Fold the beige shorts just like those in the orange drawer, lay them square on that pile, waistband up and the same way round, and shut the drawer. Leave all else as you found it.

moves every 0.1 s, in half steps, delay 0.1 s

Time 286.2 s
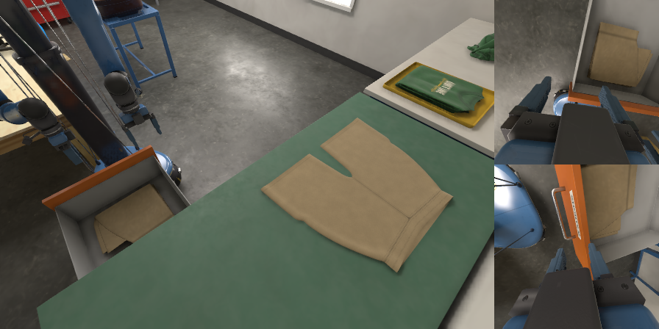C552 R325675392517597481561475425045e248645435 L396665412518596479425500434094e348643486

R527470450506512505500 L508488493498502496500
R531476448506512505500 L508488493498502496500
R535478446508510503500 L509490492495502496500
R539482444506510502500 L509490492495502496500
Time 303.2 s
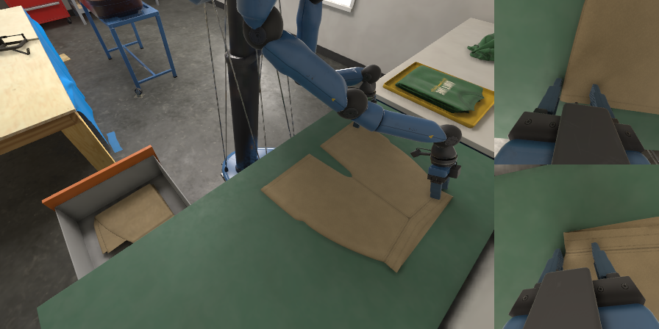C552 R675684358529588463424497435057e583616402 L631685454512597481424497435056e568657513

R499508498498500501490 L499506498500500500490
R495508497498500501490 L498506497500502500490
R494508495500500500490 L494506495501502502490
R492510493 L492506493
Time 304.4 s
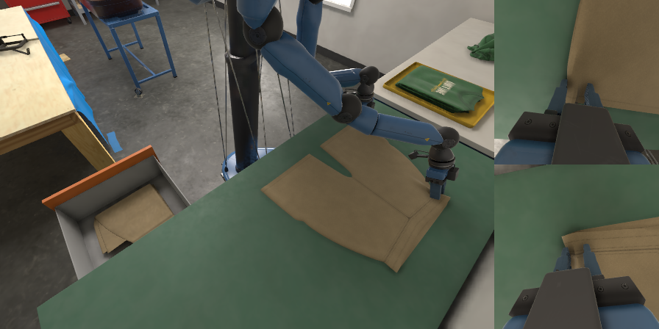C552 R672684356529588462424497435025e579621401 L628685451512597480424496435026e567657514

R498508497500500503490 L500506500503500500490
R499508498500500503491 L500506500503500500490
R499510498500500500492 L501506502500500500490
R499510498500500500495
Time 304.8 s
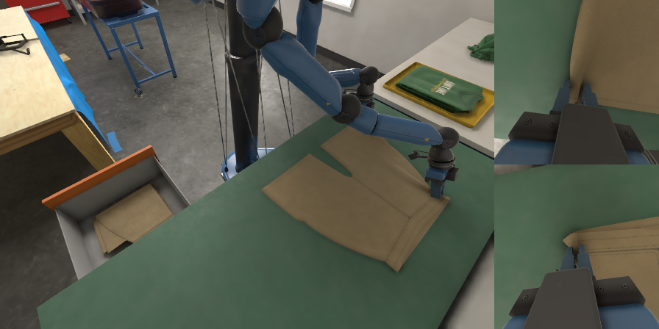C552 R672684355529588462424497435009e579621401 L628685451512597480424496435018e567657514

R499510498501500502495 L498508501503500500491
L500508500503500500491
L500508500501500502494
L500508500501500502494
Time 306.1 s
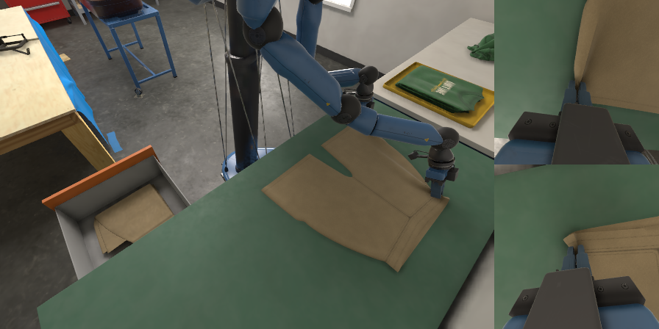C552 R671683355528588462424497435007e579621401 L627683450513597479424497435008e567657514

R496490498 L488468491494500495500
R496486498 L485468491494500495500
R498484497 L486466488494500495500
R498484497 L485464487492500493500
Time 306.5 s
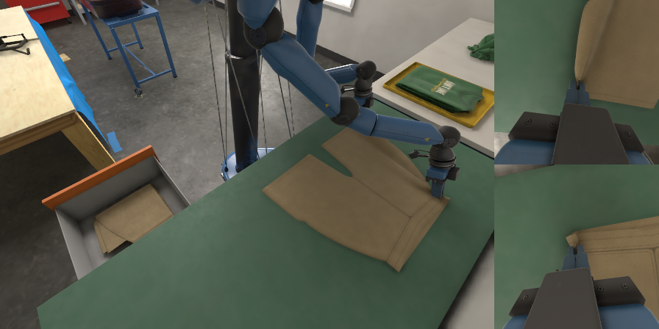C552 R671681355528588463424497435005e578622401 L625676448517595475424496435004e566657515

R496486495 L483462485492500493490
R496484495502500499500 L482462484492500493500
R496484495 L481462482492500493500
R495486494502500499500 L478462482492500493500
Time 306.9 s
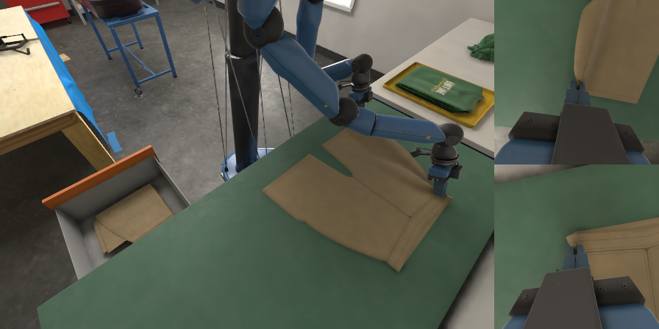C552 R670678354528589463424498435005e577623401 L621668444522593469424497435004e566657515

R495486494502500499500 L478464482492500493500
R494486495504500499500 L478466479492500493500
R494486495 L478468479491500492500
R495488494503500498500 L477472480491500492500
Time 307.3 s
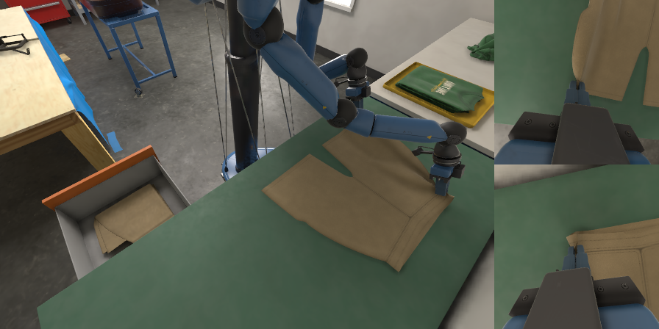C552 R669675353529589466424500435005e576624400 L616660440527589464424497435004e566657514

R495488494503500498500 L477474480492500493500
R496488495505500496500 L476476478494500492500
R496490495 L476478478494500492500
R495492494503500498500 L476482478495500494500
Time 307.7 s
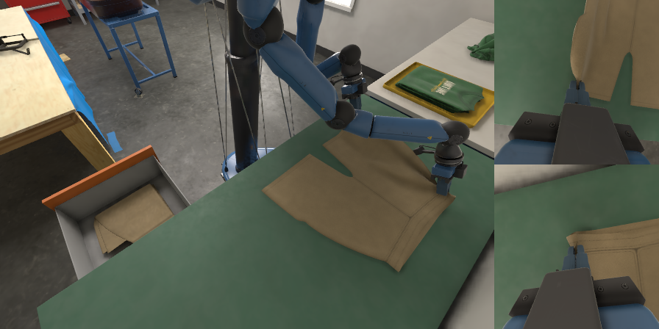C552 R668672352531590468424503435005e575625399 L611655435533585459424498435004e566657514

R495492494503500498500 L477484480495500494500
R496492495503500498500 L477486480495500494500
R496494495503500498500 L481488485495500494500
L489494493
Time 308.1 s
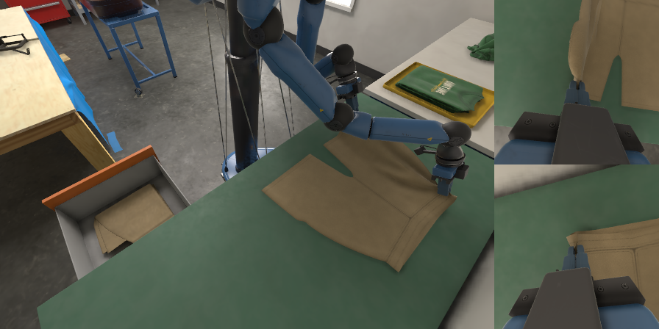C552 R667670351532590470424506435005e574626397 L606651430537582456424500435004e566657512

L496498498
hold
hold
hold
R500498500
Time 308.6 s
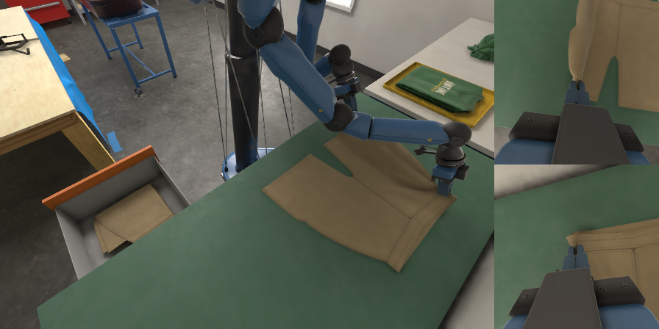C552 R667670350533590471424507435005e574626397 L605651430538581456424500435004e566657512

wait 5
B499497500
B497491500
B494483500
B491475500
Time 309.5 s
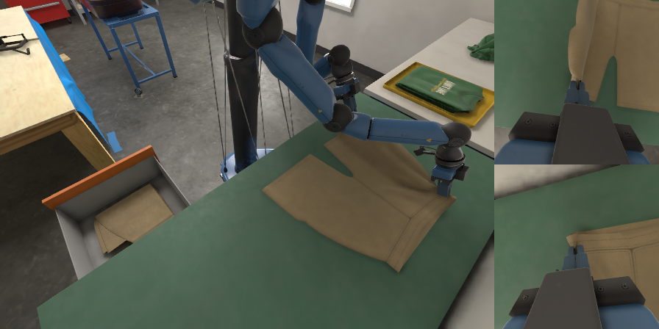C552 R664670348532590471424506435005e571626395 L603651428537581455424499435004e562657510

B488469500
B486464500
B484459500
B483455500
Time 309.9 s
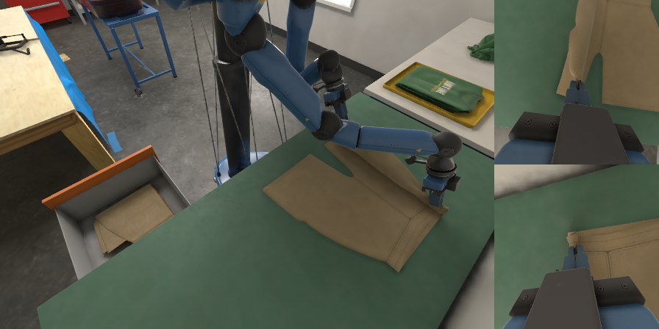C552 R650670337533590471424507435005e557626384 L589651417538581456424500435004e549657499

B482452500
B482451500
B482451500
B482452500
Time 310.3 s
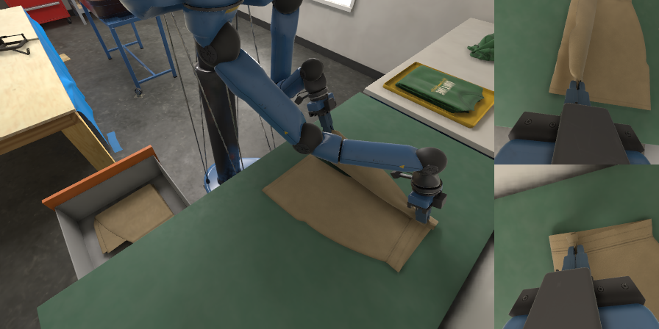C552 R632670322533590471424507435005e540626369 L571651402538581456424500435004e531657484

B483454500
B484457500
B486461500
B488467500
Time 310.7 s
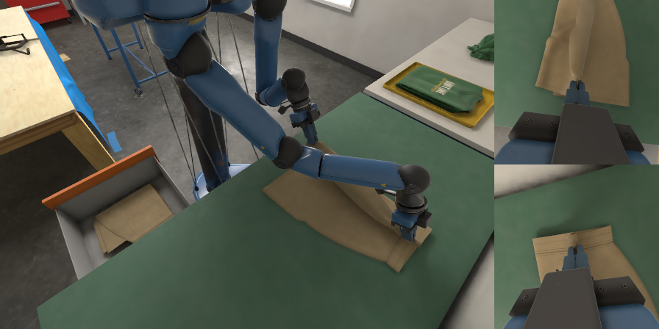C552 R616670309533590471424507435005e524626356 L555651388538581456424500435004e516657471

B490474500
B492481500
B495488500
hold
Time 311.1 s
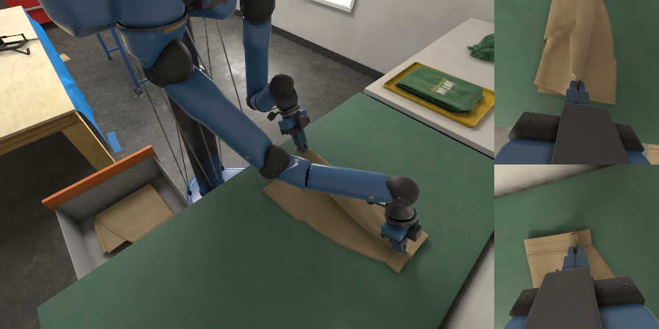C552 R609670303533590471424507435005e516626350 L547651382538581456424500435004e508657465

hold
hold
hold
hold
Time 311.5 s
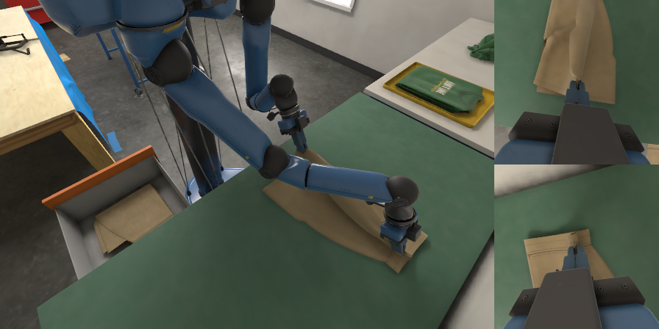C552 R609670303533590471424506435005e516626350 L548651383538581456424500435004e508657465

hold
hold
hold
hold
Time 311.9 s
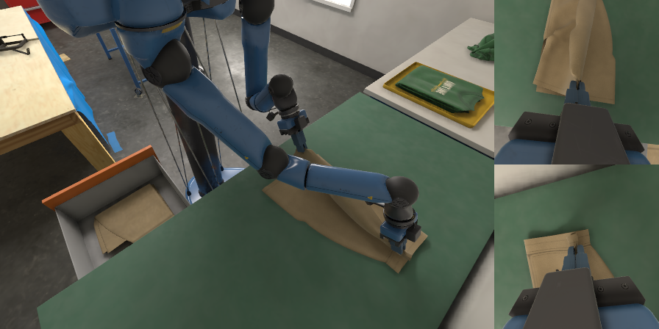C552 R609670303533590471424507435005e516626350 L547651382538581456424500435004e508657465

R500500500503500500500 L491504495501500502500
R500500500504500499500 L482510486502500503500
R500500500506500501500 L479512483504500502500
R500502500507500499500 L476514483504500502500
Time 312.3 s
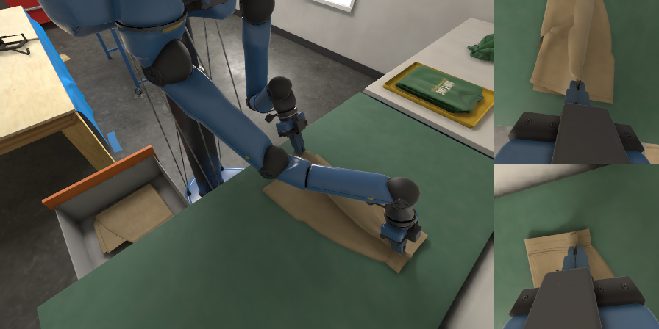C552 R609670303532591474424508435005e517625349 L544653380537583457424500435004e508657464

R501502502507498499500 L476516483505500503500
R501502502507498499500 L476518483504500505500
R501502502507500499500 L476520483504500505500
R501504502508500501500 L475520481505500503500
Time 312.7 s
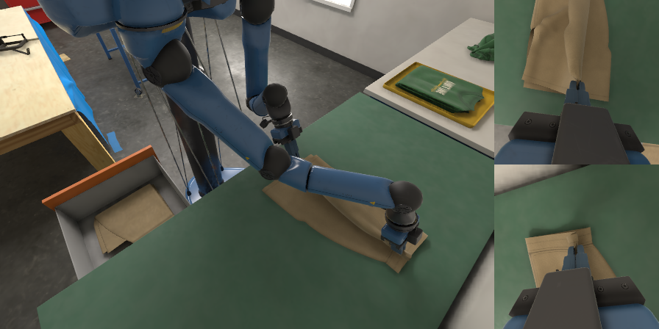C552 R609671303533592479425512435005e517624348 L539657376534585460424500435004e508657461

R501506502510500500500 L475522481506500505500
R501506502509500498500 L478524482506500505500
R501508502507498499500 L476526483506502505500
R503506500508498501500 L476526483506502508500
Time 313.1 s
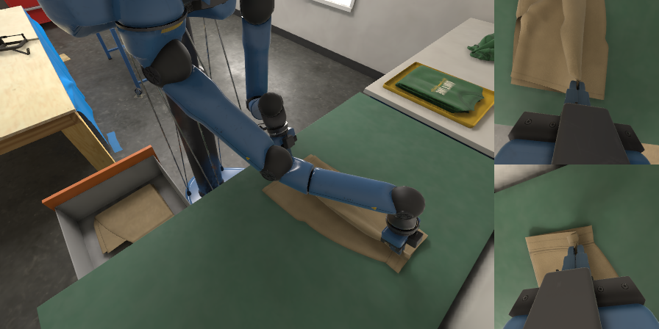C552 R610673304533593485425516436005e518622346 L534663372531588465424501435004e508656458

R504506502510500500500 L476528483506500508500
R502508503509500498500 L478530484508500507500
R501510502508498497500 L481530485508500507500
R503510500508498497500 L481530485508500507500
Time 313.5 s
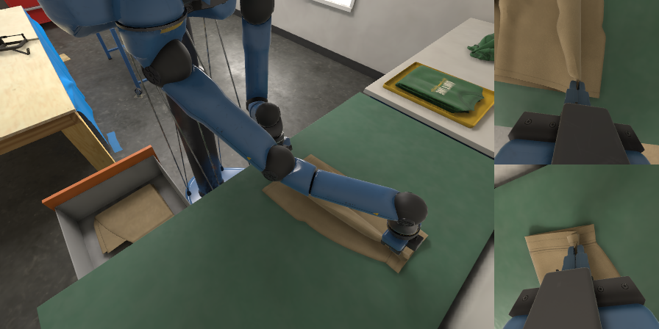C552 R610675304534594492426521437005e519620344 L529669368526592470424500435004e508656455

R504510502509500498500 L482528486508500507500
R504512502509500498500 L484528490508500507500
R504514502506498498500 L485528491508500507500
R504512502505498496500 L487526490508502507500
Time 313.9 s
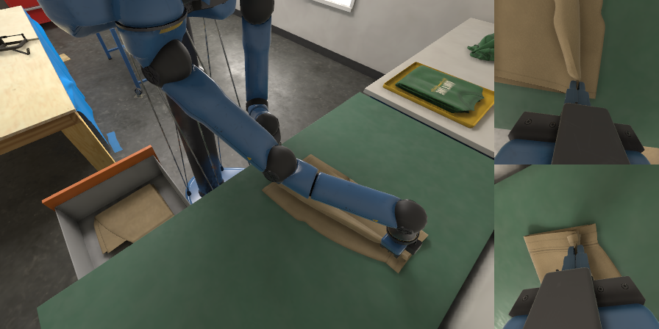C552 R611678305535594498426526437005e519618342 L526676365522594475424500435004e508655452

R504510502505500496500 L487524490506500505500
R501512502506500498500 L489522493506500505500
R502506499503500498500 L493512498
R502502499
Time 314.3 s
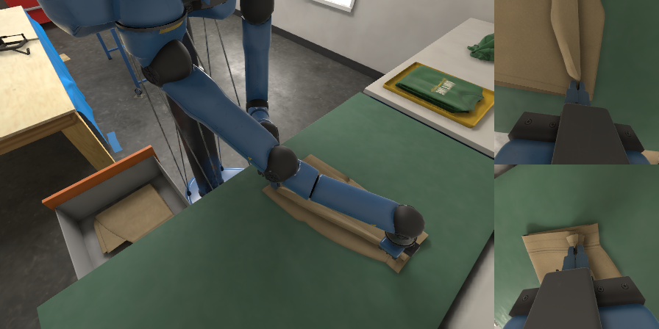C552 R612680305536593502427529438005e520617341 L524680363519596479424501435004e508655449

hold
hold
R500500500500500500540 L498502501500500503540
R498500497498500501540 L496502498500500503540
R495500494497502502540 L492500496498500504540
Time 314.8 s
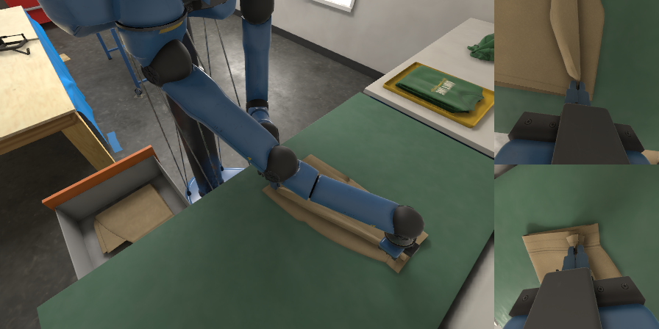C552 R611680305536593502427529438005e520617341 L524681363518596479424500435004e508655449

R494500492494502502540 L489500496497500505540
R491500492492500503540 L489500496498500507540
R489500493494500505531 L489498493498500507531
R491498492494500505500 L491498492497500505500
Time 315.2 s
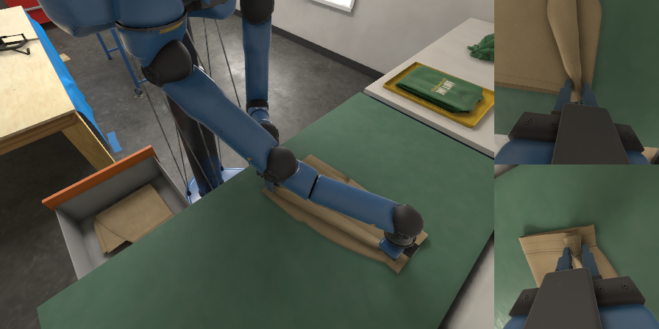C552 R610680303534594497426525437037e519618341 L522681362514596477424496435037e508655449

R489500493494500505500 L491498495497500505500
R491500495494502505500 L491498495497500505500
R492498493495502504500 L492498493498500504500
R494498495495500504500 L494498495498500504500
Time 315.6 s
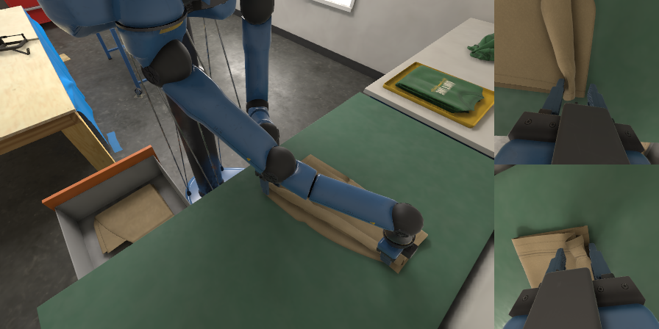C552 R608680302531595493425519437047e519619342 L520680360511596475424491435047e508655449

R495500497 L495500497
hold
hold
hold
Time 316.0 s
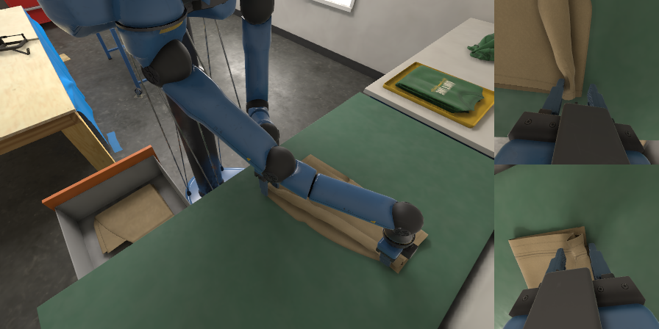C552 R607680301529595491425517436047e519619342 L519680360509596474424490435047e508655449

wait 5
R496500498500500503500 L495498497497500502500
R491500495499500506500 L489498493495500504500
R489500493501500507500 L488498491495500504500
R488500491501500507500 L487498490494500505500
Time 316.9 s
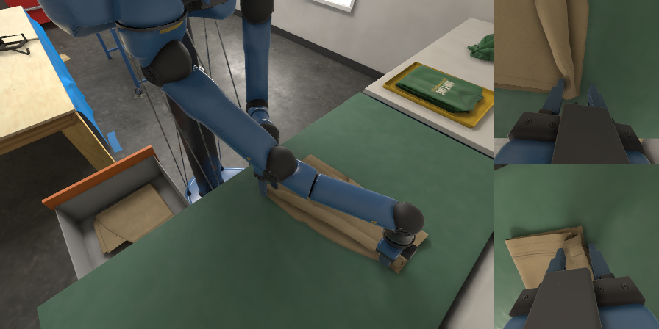C552 R606680300526596491424515436047e519618342 L517680359507596471425486436047e508655449

R488500491499498508500 L487498490493500508500
R485500491500498510500 L487498490493500508500
R484500490500500510500 L486496488492500506500
R485500487500500510500 L486496488492500506500
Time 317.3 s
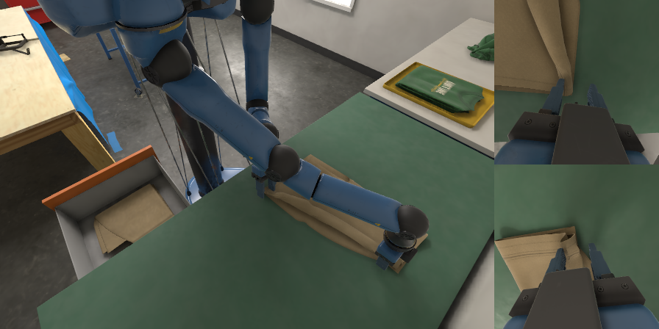C552 R603680298519598491424509436047e521614340 L514680356502594466426479436047e508655450

R482498486500500510500 L485496487492500506500
R479496486500500510500 L483496485492500506500
R479496486499500511500 L485496487492500506500
R481494485499500511500 L484496490493500508500
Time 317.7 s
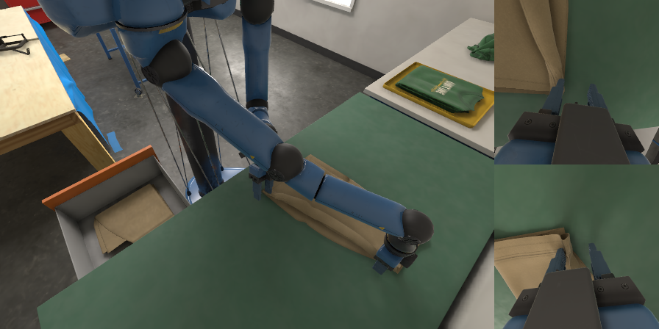C552 R598680294511599491424503436047e522611338 L511679353498592461427472438047e508655450

R486490488501500507500 L488494491493500508500
R489488493501500504500 L492492493492500506500
R492484496502500503500 L496488495492498503500
R495478497502500503500 L500484497491498502500
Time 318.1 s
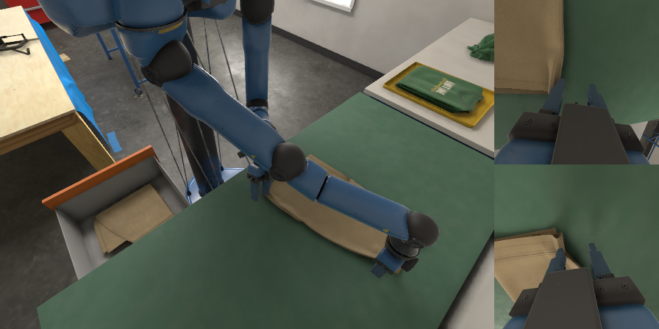C552 R596678293507599492424500435047e523609336 L509677351494589456429465439047e508655451

R496474495502500503500 L502478499492498499500
R496472498504500502500 L503474498492498499500
R499470498504500502500 L503472498493498501500
R499474498 L503474498494498499500
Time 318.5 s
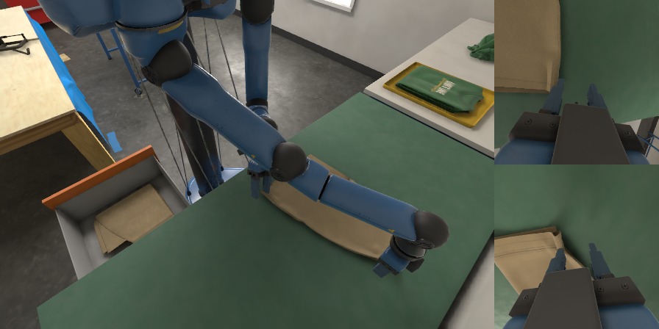C552 R595672292505600494424500435047e523607335 L510672351495587450430462440047e508655452

R500484500 L502484499
hold
hold
hold
R498494501 L500496500
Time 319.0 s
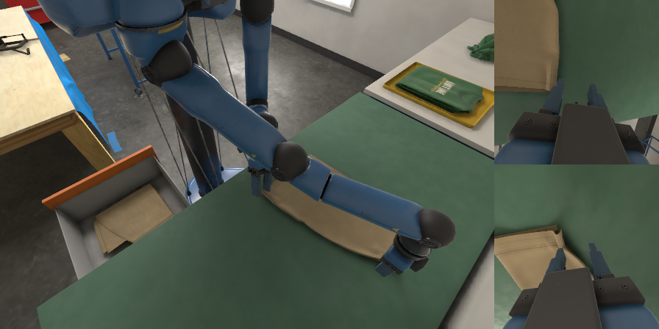C552 R595670292505600495424500435047e523607335 L510670351496586449430461440047e508655452

R498480501e500480500 L500482500e500482500
R500466500e502458499 L500464500e500464500
R500454500e502452499 L498456501e500456500
R498454501e500458500 L498456501e500458500
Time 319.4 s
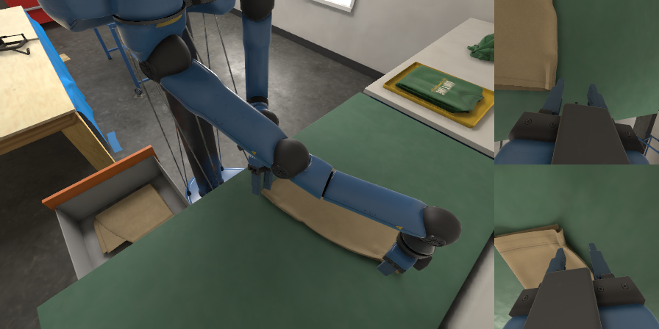C552 R595664292505600495424500435047e523600335 L510664350496586449430461440047e508649452

R498460501e500458500 L500462500e501460502
R500476500e500470500 L500476500e500472503
hold
hold
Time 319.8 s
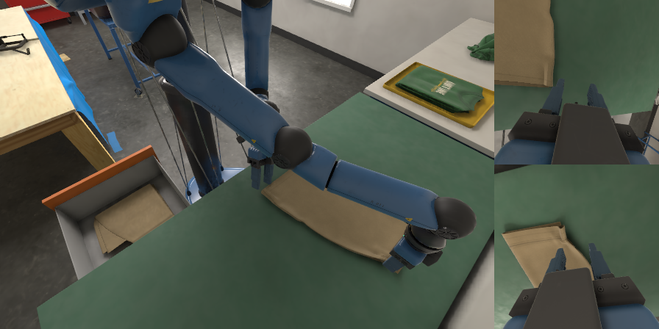C552 R595657292505600495424500435047e523594335 L510657351496586449430461440047e508643452

hold
hold
R498498501
R496498501500496500540 L505498503501496502540
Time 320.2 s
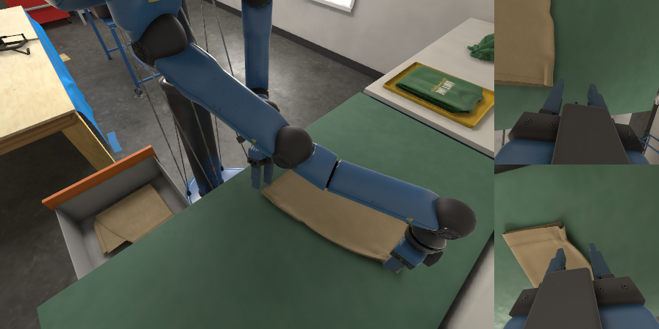C552 R595657292505600495424500435047e523594335 L510658351496586449430461440047e508643452

R493502501501488502540 L520500512502490503540
R490506497500484503540 L535504519505484503540
R489506499498480501540 L540506522506482505540
R486506501498478501529 L543504522508480507537
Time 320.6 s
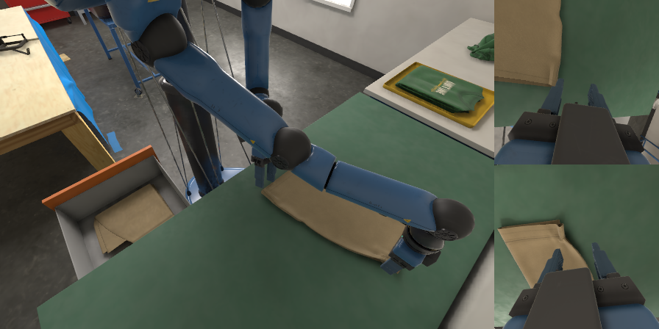C552 R594658292504600495430499429072e522597335 L515658354498587451436461433064e509643453

R484508502498478501500 L546504523508480507500
R482508504500478500500 L547506521506480505500
R482508506501476502500 L548508523508478504500
R481508508500474503500 L548508523509476505500
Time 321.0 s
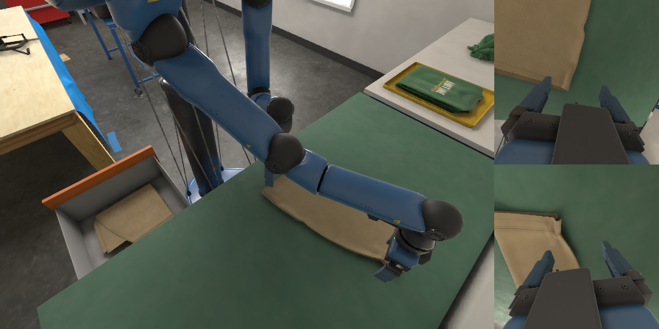C552 R590660292505600495444499417094e518603336 L526659359501590456450462422094e510643454

R481510508500474503500 L550508522509476505500
R479510512500474503500 L553508519509476505500
R478510514498474501500 L555508518509474508500
R477512516498472501500 L554508517509474508500
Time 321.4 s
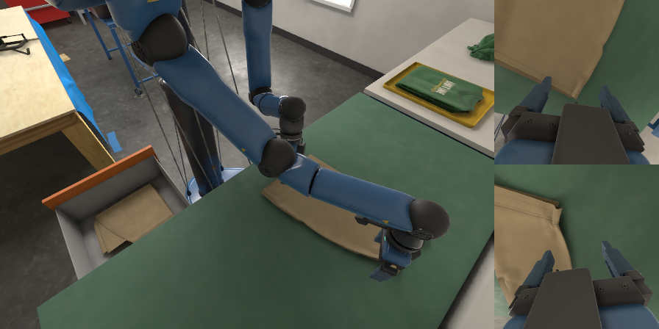C552 R585662294504600496462498408094e514609339 L537661363504593463467466412094e513643453

R478510517500472503500 L552510518509474505500
R476510518500472503500 L552510515509474505500
R478512520500470503500 L553510512511474507500
R476514521500470503500 L551510511511472507500
